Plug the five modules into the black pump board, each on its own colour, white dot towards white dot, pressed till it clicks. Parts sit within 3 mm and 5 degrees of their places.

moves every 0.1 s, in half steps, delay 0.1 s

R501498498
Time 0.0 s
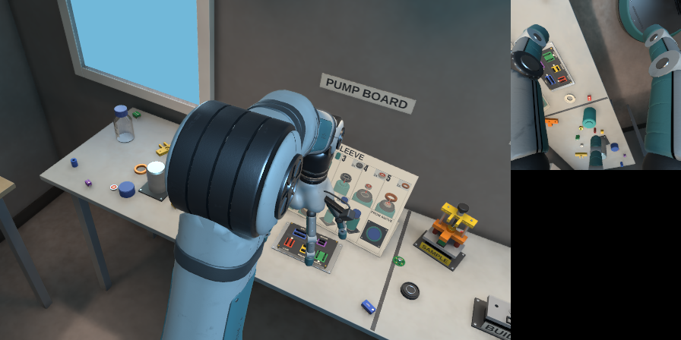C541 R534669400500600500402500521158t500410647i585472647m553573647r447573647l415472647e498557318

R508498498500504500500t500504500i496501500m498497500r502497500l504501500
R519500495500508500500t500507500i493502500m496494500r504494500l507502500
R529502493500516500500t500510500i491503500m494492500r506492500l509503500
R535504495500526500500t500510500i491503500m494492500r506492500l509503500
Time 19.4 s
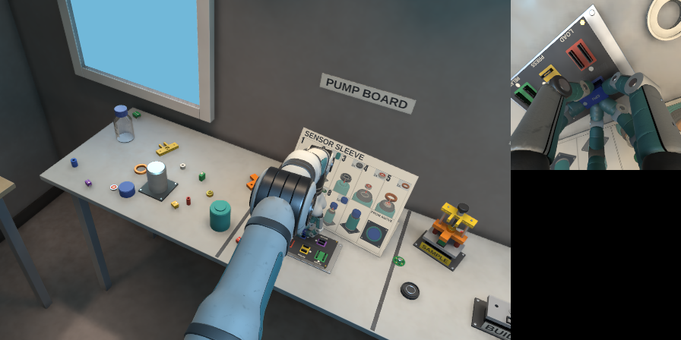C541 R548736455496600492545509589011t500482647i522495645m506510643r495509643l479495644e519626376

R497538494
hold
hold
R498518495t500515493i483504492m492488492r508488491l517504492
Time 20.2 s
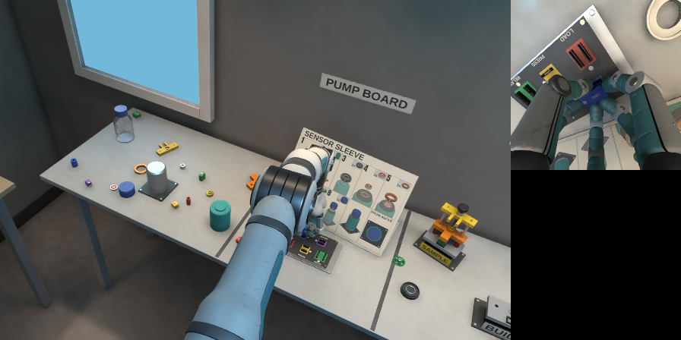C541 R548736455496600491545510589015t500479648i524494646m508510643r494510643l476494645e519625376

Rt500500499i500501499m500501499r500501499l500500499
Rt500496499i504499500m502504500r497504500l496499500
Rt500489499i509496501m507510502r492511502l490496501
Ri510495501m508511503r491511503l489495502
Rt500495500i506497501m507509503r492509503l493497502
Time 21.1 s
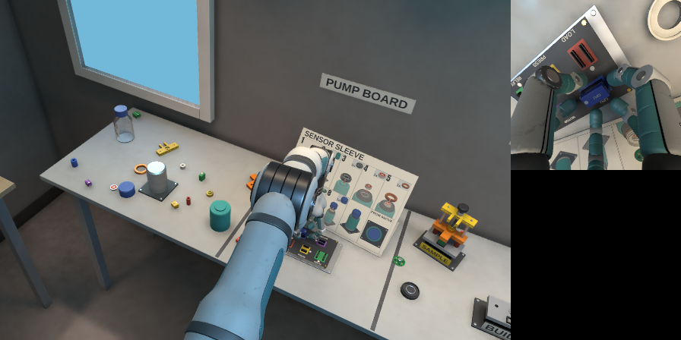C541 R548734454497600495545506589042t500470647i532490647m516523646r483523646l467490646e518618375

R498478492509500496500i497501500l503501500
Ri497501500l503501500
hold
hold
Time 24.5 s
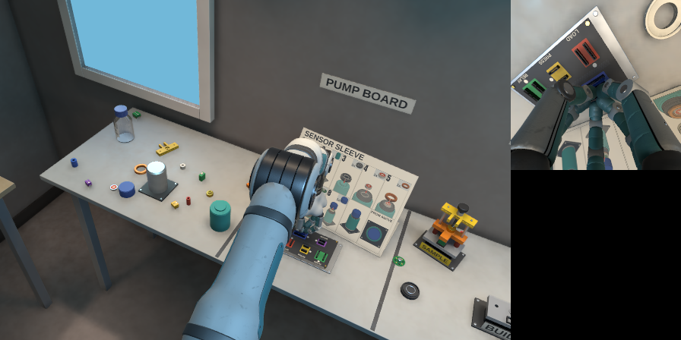C541 R548729453500600500545500589009t500487645i513496645m506508645r491511646l486496645e517610372

R486426472500494500500t500490501m508510501
R476430450500492500500i505498501r497505501
R466452430500490500500
R460474420500490500500
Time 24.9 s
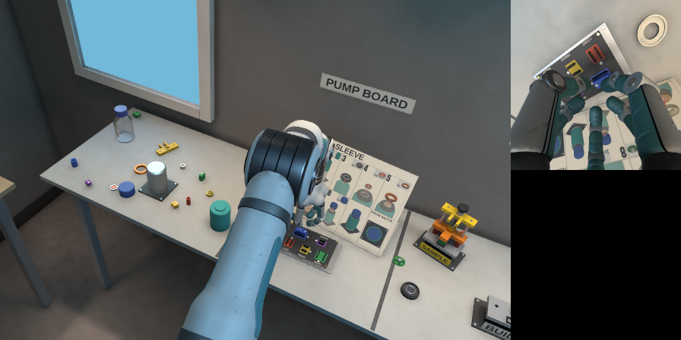C541 R544714446500600500540500592032t500476647i523493646m514519646r486519646l477493646e513593364

R461490423499490502500i501500500
R467496433499492502500
R476500450
R483498465
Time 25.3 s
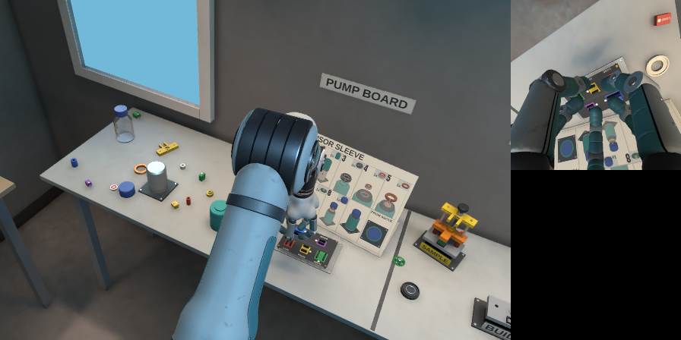C541 R536712430500600500534500594033t500475647i524492647m514520646r486520647l477493646e510582356

R492498482
R499500493500498500500
hold
R501498498
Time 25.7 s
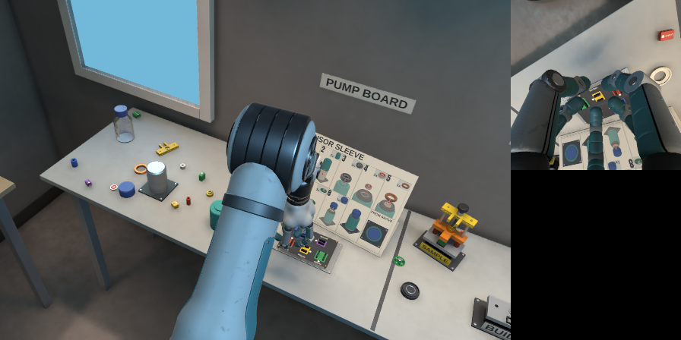C541 R535712427500600500533500594033t500475647i524492647m514520646r486520647l477493646e509581355

hold
B503503500
B507508500
B513514500
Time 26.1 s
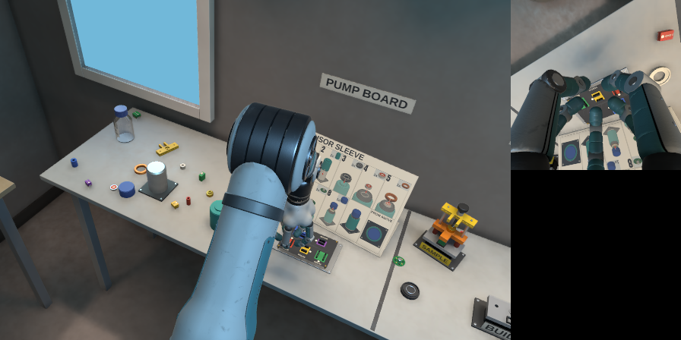C541 R534712428500600500533500594033t500475647i524492647m514520646r486520647l476493646e508581357

B518520500
B523525500
B527529500
B531534500
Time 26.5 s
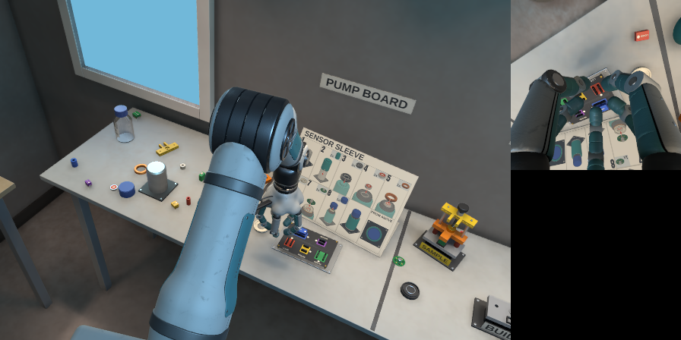C541 R525712440500600500533500594033t500475647i524492647m514520646r486520647l476493646e500581369

B535538500
B538542500
B541545500
B543547500
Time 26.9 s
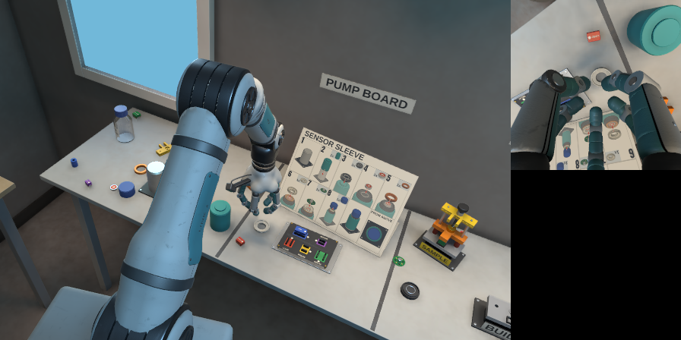C541 R511712460500600500533500594033t500475647i524492647m514520646r486520647l476493646e485581389

B545549500
B546551500
B547552500
B547551500
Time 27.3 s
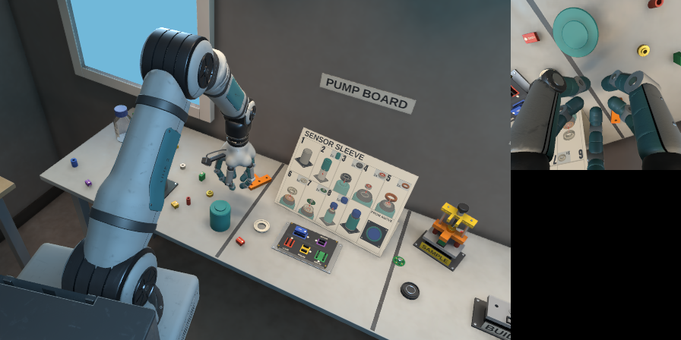C541 R493712485500600500533500594033t500475647i524492647m514520646r486520647l476493646e468581413

B547551500
B546550500
B544548500
B541545501
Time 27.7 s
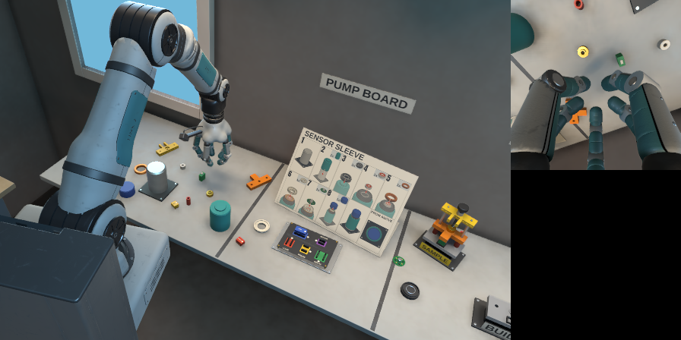C541 R475712510500600500533500594033t500475647i524492647m514520646r486520647l476493646e450581438

B538542501
B535539500
B532535499
B528530500
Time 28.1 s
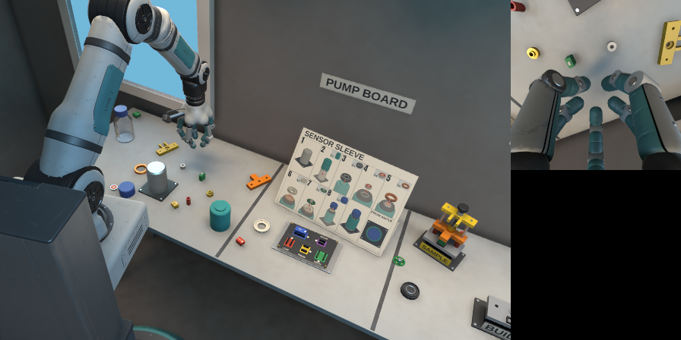C541 R460712531500600500533500594033t500475647i524492647m514520646r486520647l476493646e436581457

B524525500
B519521500
B514516500
B508510500
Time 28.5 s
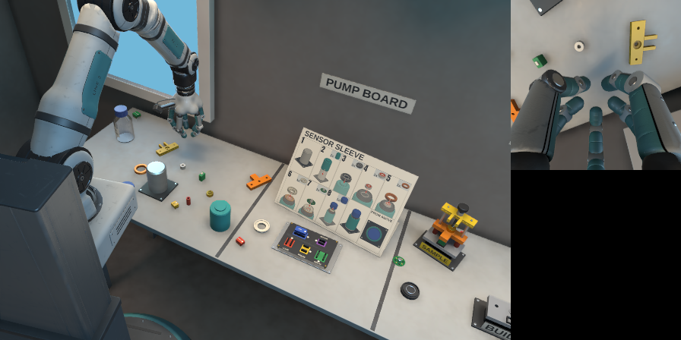C541 R454712540500600500533500594033t500475647i524492647m514520646r486520647l477493646e429581468

B503504500
hold
hold
hold
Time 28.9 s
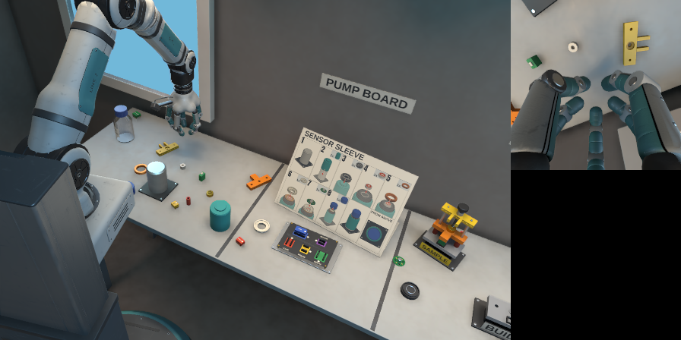C541 R454712540500600500533500594033t500475647i524492647m514520646r486520647l476493646e428581469

hold
hold
hold
hold
R502498480
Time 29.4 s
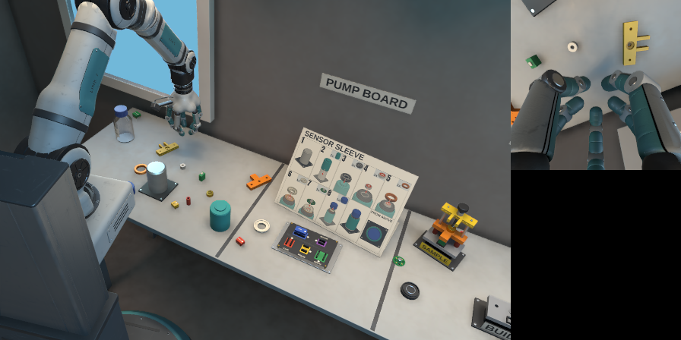C541 R453712540500600500533500594033t500475647i524492647m514520646r486520647l477493646e428581469

R502498460
R500496436500498500500
R500496415500496500500
R502498400500494500500
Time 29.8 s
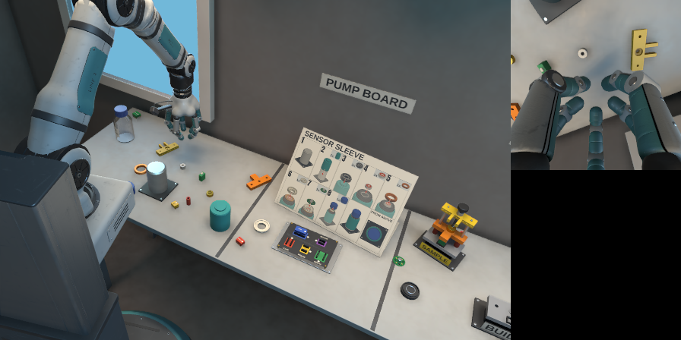C541 R453712530500600500532500595033t500475647i524492647m514520646r486520647l476493646e428575462

R502498391500492500500
R501498388500492500500
R501500388500494500500
R501506388497494501500
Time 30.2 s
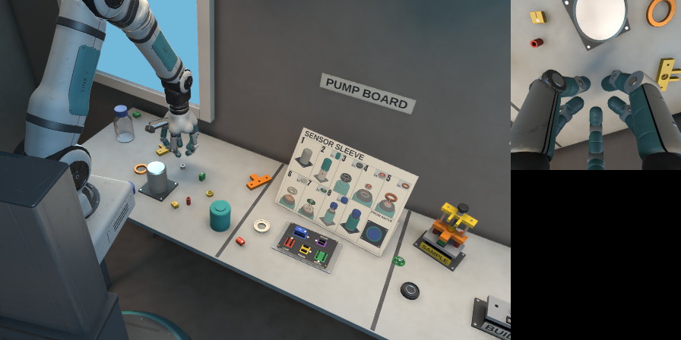C541 R454712506500600501527499596033t500475647i524492647m514520646r486520647l476493646e427566449

R501514393497492501500
R501528404498494499500
R500540419500496500500
R501540450
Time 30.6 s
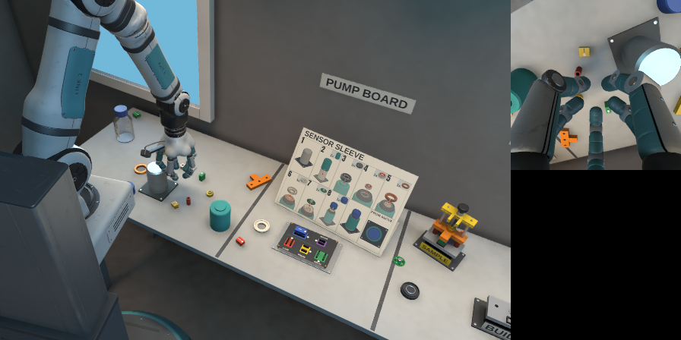C541 R454718482500600501522499598033t500475647i524492647m514520646r486520647l476493646e429564444

R501534478498498499500
R499520493
R499506497
hold
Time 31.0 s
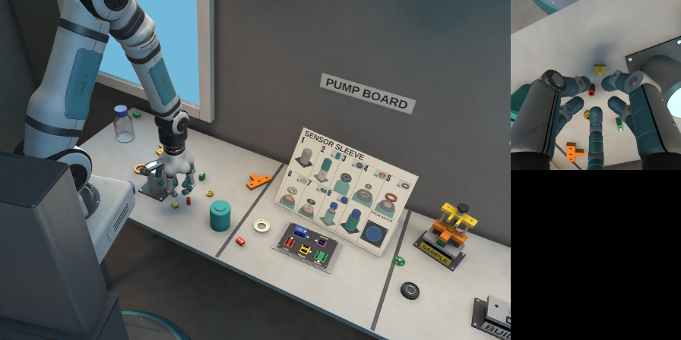C541 R454723479500600500521500598033t500475647i524492647m514520646r486520647l476493646e432566446

hold
R495512497
R487528495
R484544496
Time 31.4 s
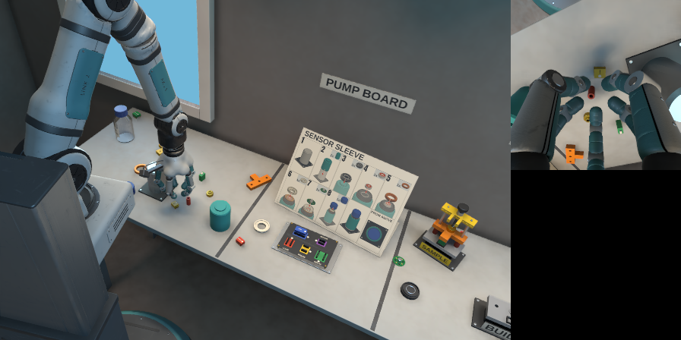C541 R452727479500600500521500598033t500475647i524492647m514520646r486520647l476493646e433568449

R489552496
R495546497
R498534499
R499524497
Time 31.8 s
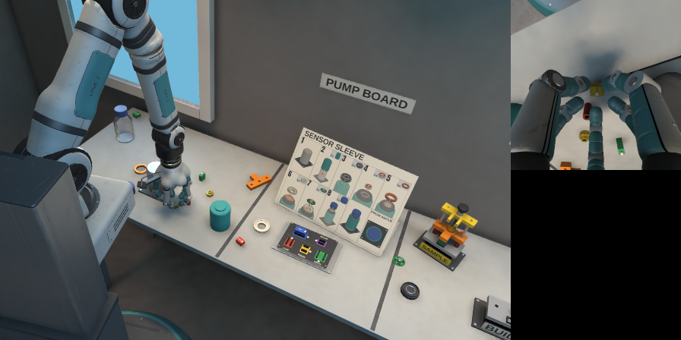C541 R451736479500600500521500598033t500475647i524492647m514520646r486520647l476493646e437575457

R499518497
hold
hold
R501498498
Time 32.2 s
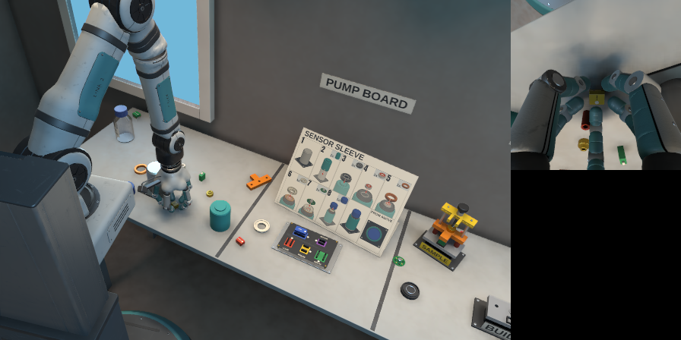C541 R451739478500600500521500598033t500475647i524492647m514520646r486520647l476493646e439577459

hold
Rt500502500i498500500r501498500l501500501
R499500497500502500500t500505500i495501500m498497501r503495500l504501501
R499502497t500505500l504501500
Rt500505500i495502500m497496500r504495500l506502500
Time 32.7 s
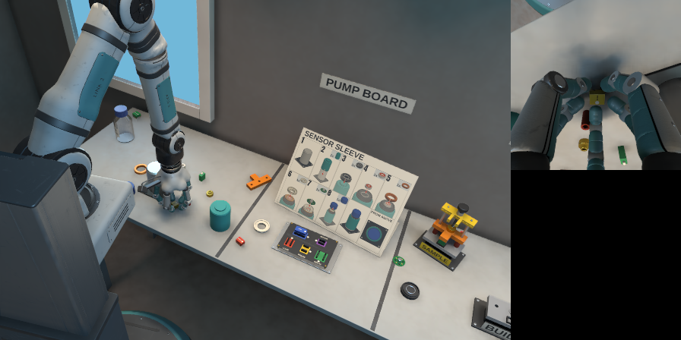C541 R451739478500600500522500598027t500479647i520493647m513518647r488517647l479493647e439577459

Rt500505500i495502500m496495500r504495500l506502500
Rt500505500i495502500m496495500r504495500l505502500
Rt500505500i495502500m497495500r504495500l506502500
Rt500500499i494502499m499499499r501499499l506502499
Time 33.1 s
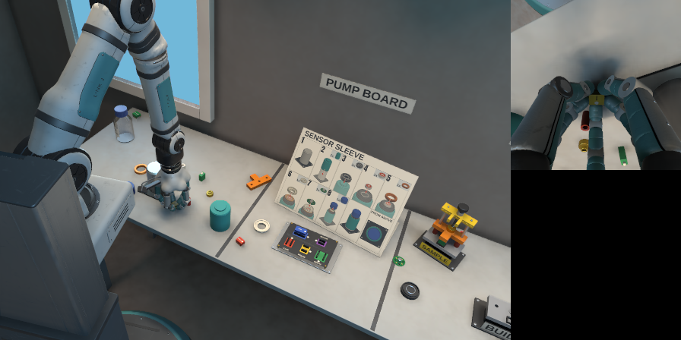C541 R451739478500600500522500598018t500483648i516495647m511515648r490513648l484495648e439577459

Rt500506496i492503495m494492494r506492494l508503495
Rt500516490i480507486m486481485r514481484l520507485
Rt500523486i471510478m480473477r520473476l529510477
Rt500518490i478508484m484479483r517477481l524508483
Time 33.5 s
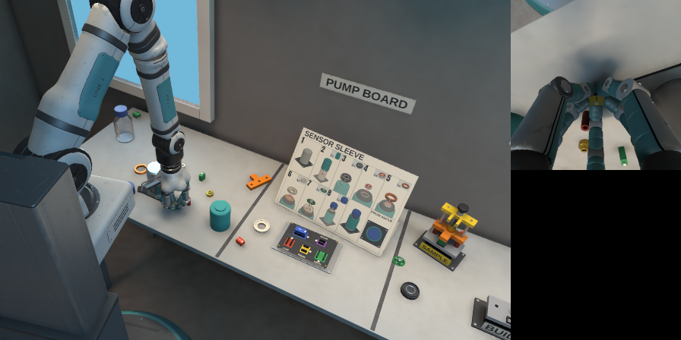C541 R451739478500600500522500598015t500486646i512494646m510513646r491512647l486495646e439577459

Rt500516490i480509485m483480483
R499496497
R499482497i481510486l524508483
R501464498
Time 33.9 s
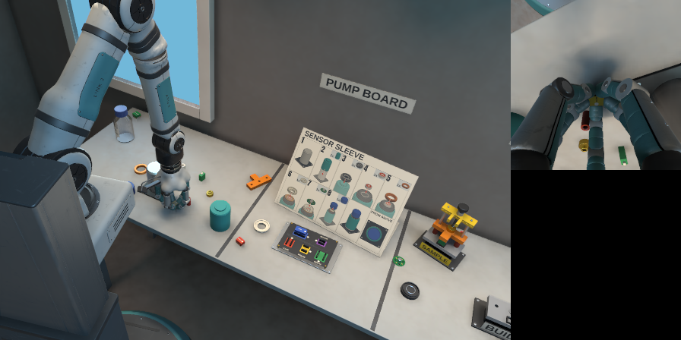C541 R451738478500600500522500598014t500486646i512494645m510513646r491513647l486496646e438576458

R506440497502508501500
R514422492500516500500
R535414483500522500500t500517490i479511484m481479482r517475479l526509481
R558420475500528500500t500519488i477512482m480477479r519472476l528510479
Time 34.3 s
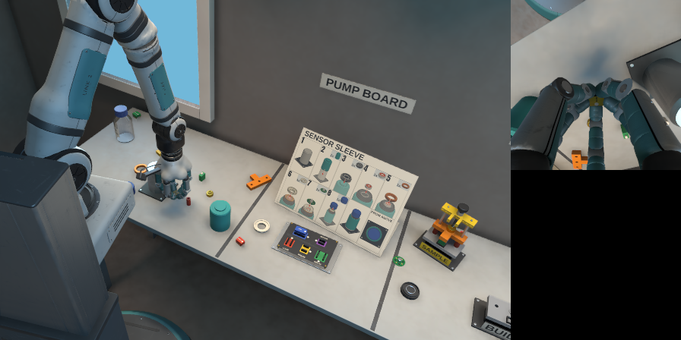C541 R455722477500600501532499595014t500486646i512495645m510513646r491512647l486496646e432565444

R578438468500534500500t500521486i474513478m478474475r521470472l531510475
R590456463500534500500t500522485i473513477m477473474r522469470l532511473
R596474460499532502500
R599486459498532499500r521470471
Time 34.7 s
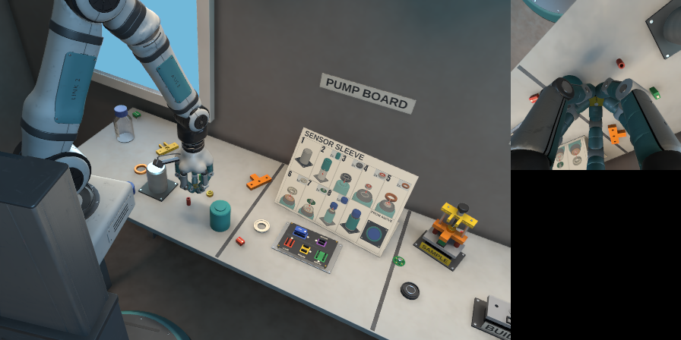C541 R474711469499600501555500583014t500487645i512495645m510513646r491512647l486495646e435562433

R602494459498534499500
R600498458498534499500
R600500458498534499500i474514478m477474474l532512473
R599498459499532497500
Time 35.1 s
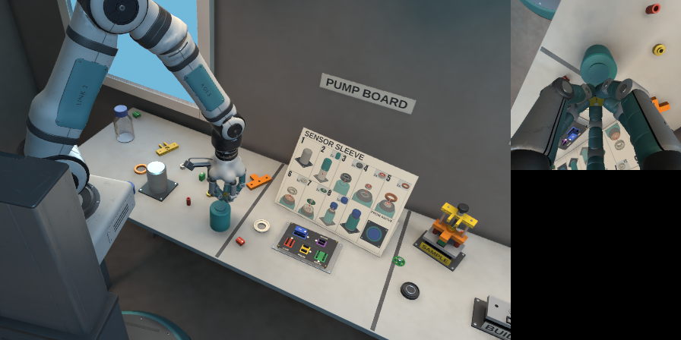C541 R496711460499600500575500566014t500487645i512495645m510513646r491512647l486496646e445565431

R599498459499532497500
R599500459500534500500
R599500459500534500500
R600500458499532497500
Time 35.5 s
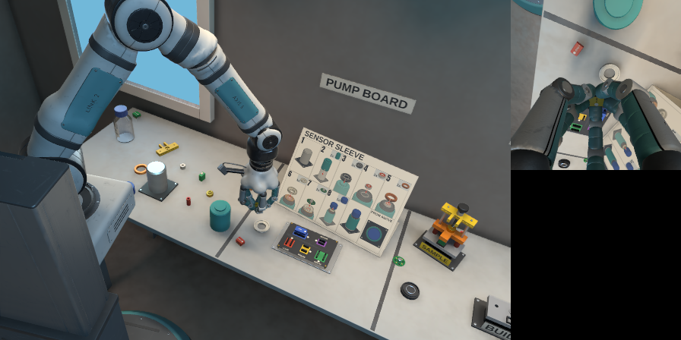C541 R519711452499600501589500545014t500487645i512495645m509513646r491512647l486496646e456571427

R600502458499532497500t499521487i475514479
R596504460498532499500
R590508463500530500500
R579512466501526498500
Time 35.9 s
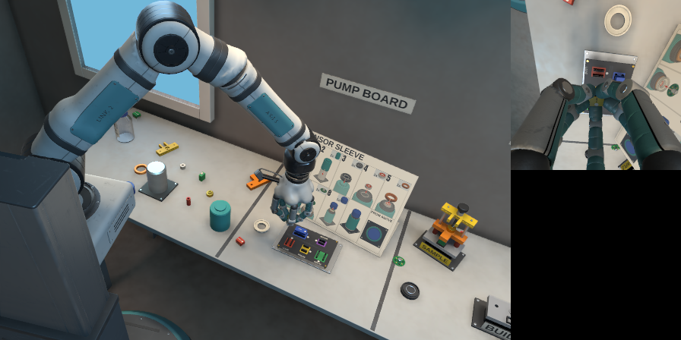C541 R541712443499600500598501522014t500487646i512495645m509513646r491512647l486496646e468581424

R555516476499516497500
R531518485499508497500t499520486i475515479r522469470
R513510493
hold
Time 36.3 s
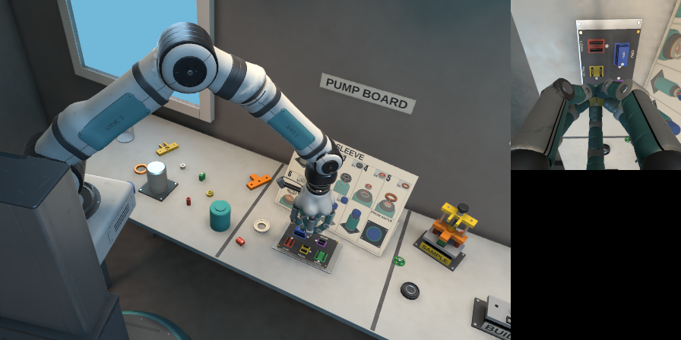C541 R549716439500600500599500514014t500487645i512496645m509513646r491513647l486496646e474587423

hold
Rt499520487i476515480m476474474l533512472
hold
hold
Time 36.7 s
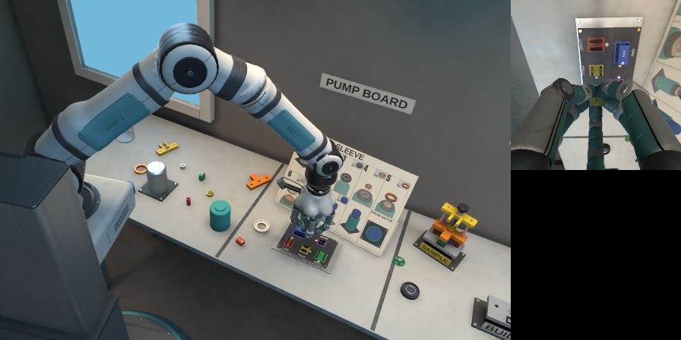C541 R549716439500600500599500514014t500487645i512496645m509513646r490513647l486496646e474586423

R497498501
R495498502
hold
hold
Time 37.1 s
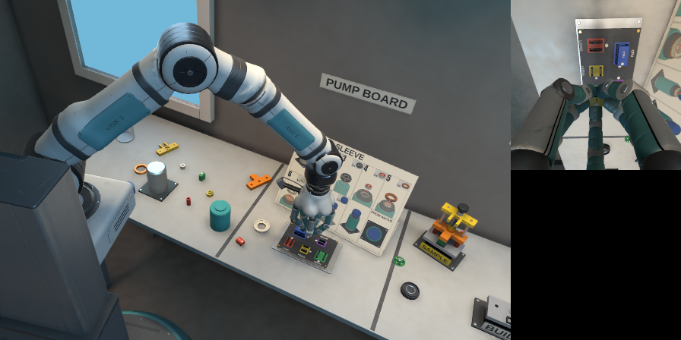C541 R549716440500600500599499514014t500487645i512496645m509513646r490513647l486496646e473586423

Rt499519487i477515481r522468469l533513472
hold
R498506499
R498518499498500496500
R498532499497500494500t499519488
R497548501497498494500t499519488
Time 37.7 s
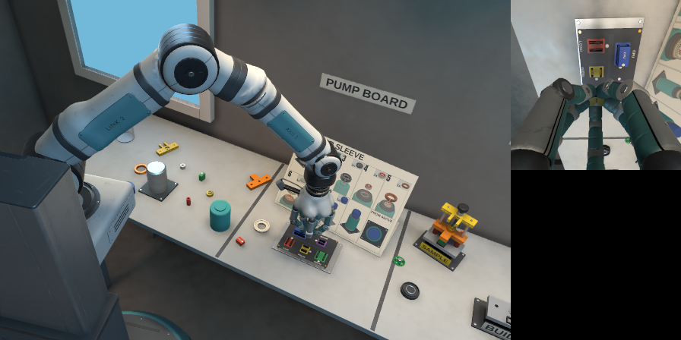C541 R549719439502600499599498514014t500487645i512496645m509513646r490512647l486496646e475588424

R497554501497498494500t499519488
R499550502t499519487r523468468
R498540499t499519487i478515481
R498528499t499519487i478515482
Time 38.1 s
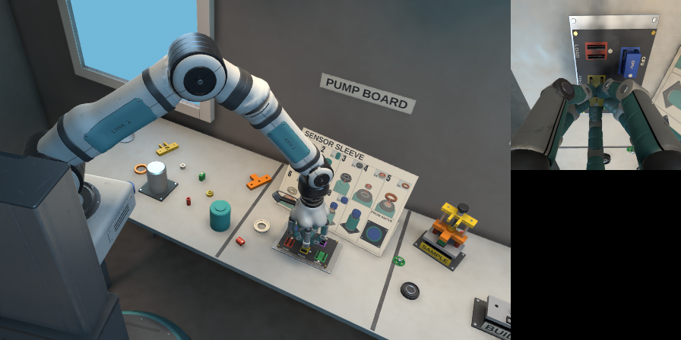C541 R549730440505600497599495515014t500487645i512496645m509513646r490512647l486496646e479594425

R498516499t499518488
R498508499t499518488l533514471
R498506499t499518488m476474473
R498508499t499518488
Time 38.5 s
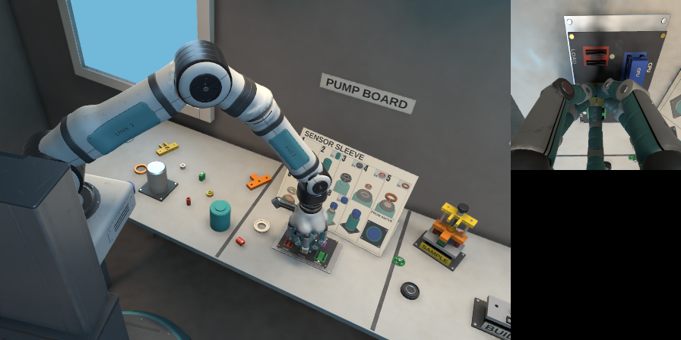C541 R549734439505600498599495515014t500487645i512496645m509513646r491512647l486496646e480595426

R496510500t498518488
R496514500t498518489i479515483l532513472
R493520501t498518489
R492526502t500522485i471510476m480471474r522470472l532510475
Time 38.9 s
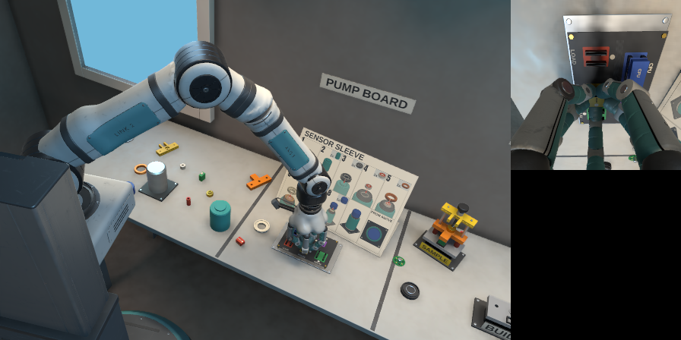C541 R549735439506600498599494515014t500487645i512496645m509513646r491512647l486496646e480596426

R490530501
hold
hold
R496512500t500517489i478508484m484478482r517476481l525508482
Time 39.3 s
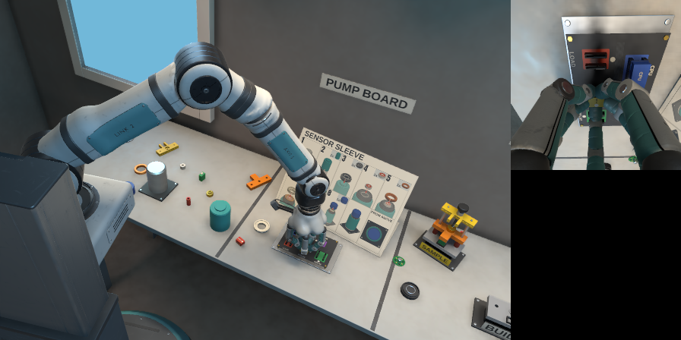C541 R549736440507600498599494515014t500488645i511495644m510513646r491513647l486496646e480596426

R498502499t500506497i492503495m494492495r507491495l509503495
R498502499t500499500i500501500m499500500r500500501l500500501
Ri500500499m500501500r500501500l500500499
Rt500500499i500500499l500500499
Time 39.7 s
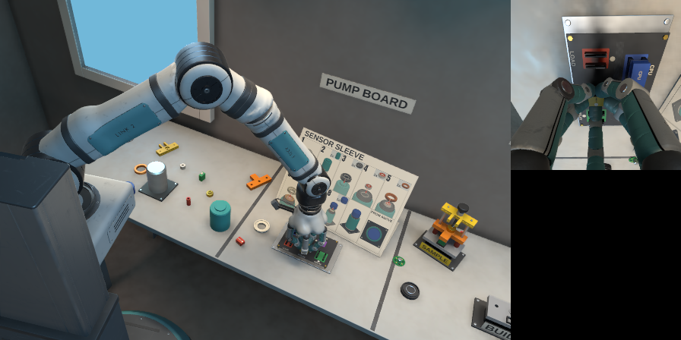C541 R549735440506600497599495515018t500485646i513494645m511515647r489514648l484495647e480596426

Rt500500499i500500499m500500499r500500499l500500499
Rt500498499i502500499m502501499r499502499l498499499
Rt500493500i507499500m504505499r496505498l494498499
Rt500491501i509498501m504506500r496506498l493498500
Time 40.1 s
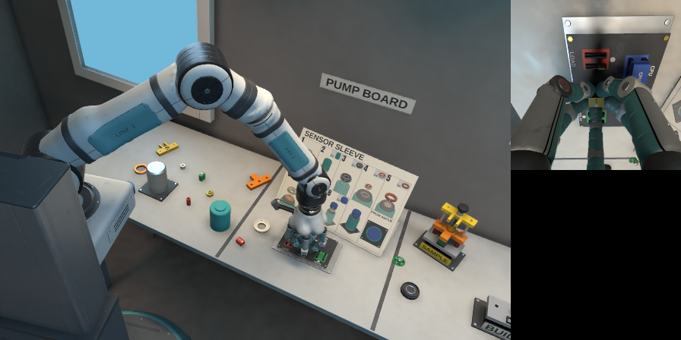C541 R549736440505600498599495515022t500483645i515494644m512516646r488516647l482494645e480597426

Rt500494501i507499502m502504500r497504499l496498501
R498488499t500496501i505499502m501502501r498502501l497499501
R498474499t500497501i504499501m501502501r499502501l497499501
R493456501501496503500
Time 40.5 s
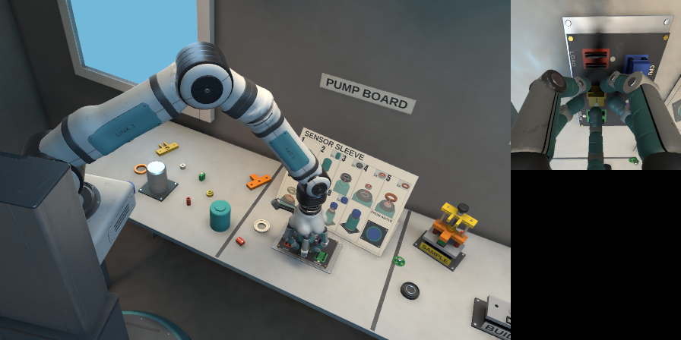C541 R549734440505600498599495515034t500476646i523492646m515520647r485520647l477493646e479595426

R480440503503490506500
R461438503504480509500
R439450507503470506500
R422468511501466503500
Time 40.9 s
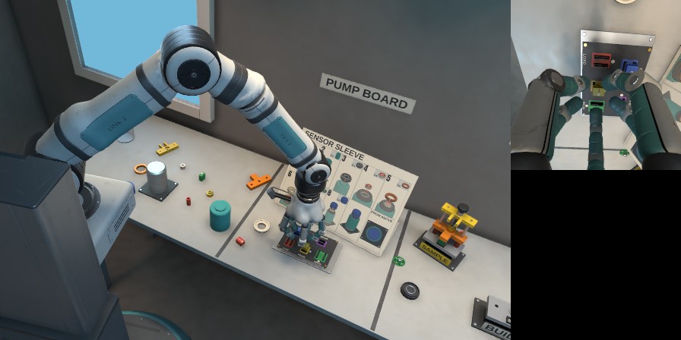C541 R541722441501600500596499529036t500474647i525492646m515521647r485521647l475492647e472585424

R414482514499464502500
R412492513500464500500
R412498513500464500500
R415500512499466502500
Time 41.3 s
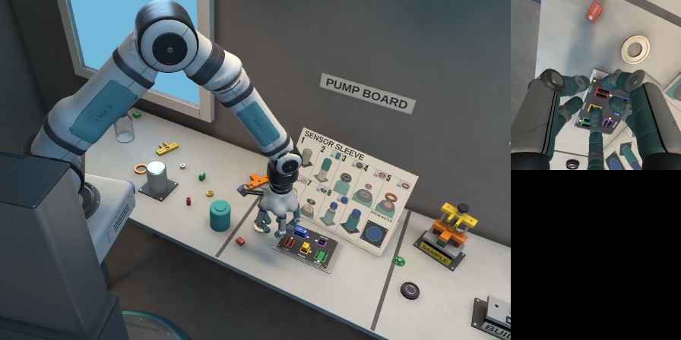C541 R522720444501600500584499554036t500474647i525492646m515521647r485521647l475492647e462576426

R420504512501468503500
R433510508502474501500
R453516506500484500500
R473514503
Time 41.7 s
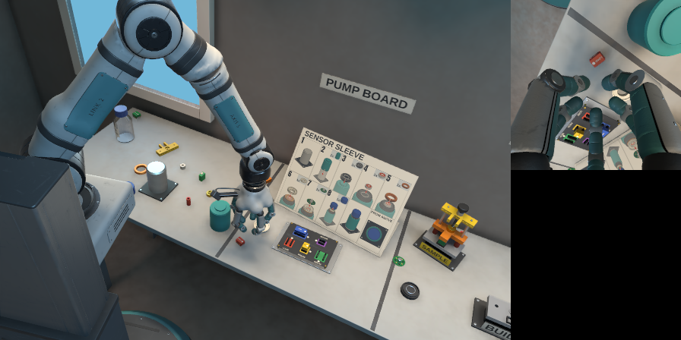C541 R508722446500600500572499570036t500474647i525492646m515521647r485521647l475492647e457572427

R487506502500498500500
hold
hold
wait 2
R501500498
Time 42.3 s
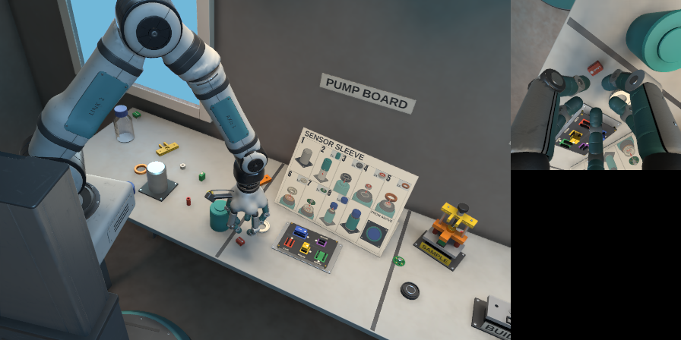C541 R506723446500600500571500570036t500474647i525492646m515521647r485521647l475492647e457572428

hold
hold
hold
R492514498
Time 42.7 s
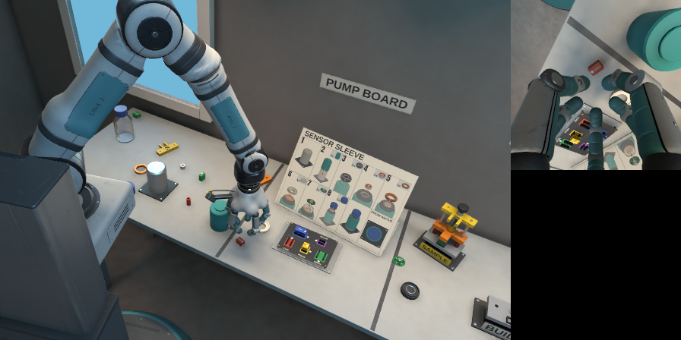C541 R506723446500600500571500570036t500474647i525492646m515521647r485521647l475492647e458572428

R488530498
R488544498
R488552498
R492546498
